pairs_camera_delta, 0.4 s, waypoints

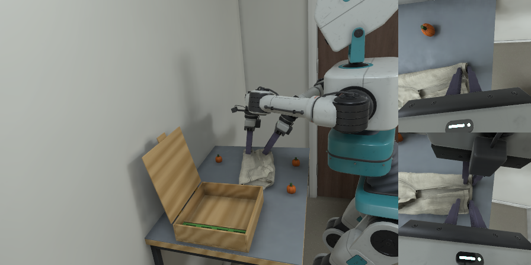R 317 86 1363, -43 82 38, 29 -27 92, 28. L 240 88 1396, -3 96 29, 26 -27 93, 18. Base. Camera 609, -14 -93 -34

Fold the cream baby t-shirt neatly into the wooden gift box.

R: position x=-1 y=+4 z=-3 rotation rx=+0.1 ry=-0.2 rz=+0.0 grip=-19 | L: position x=-1 y=+4 z=-3 rotation rx=-0.2 ry=+0.1 rz=-0.2 grip=-9 | base forward=+0 left=+0 turn_left=+0.0
